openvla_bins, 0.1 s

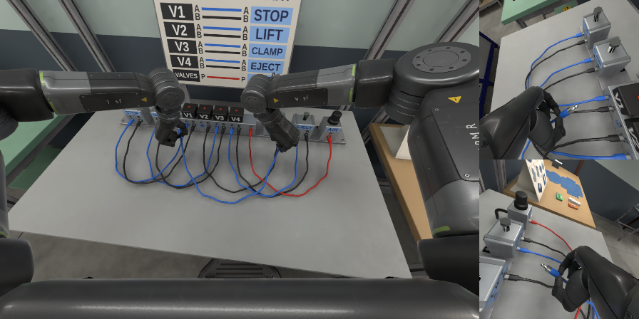R 141 -51 613, -2 41 91, 90 41 -17, 0, tips 18 38 106, 19 54 107, 7 45 63, -10 43 56, -22 41 51. L -201 -76 628, 36 33 87, 90 -38 -23, 0, tips 17 -39 106, 19 -54 108, 6 -45 62, -10 -43 55, -22 -42 50. Base. Head 0 54. Camera 1425, 0 -58 -82

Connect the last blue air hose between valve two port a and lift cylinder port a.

123 127 137 122 121 118 1 128 128 128 128 128 128 128 128 128 128 128 128 128 128 128 134 128 132 122 136 138 1 128 129 129 128 127 129 128 128 128 128 128 128 128 128 128 128 128 128 128 128
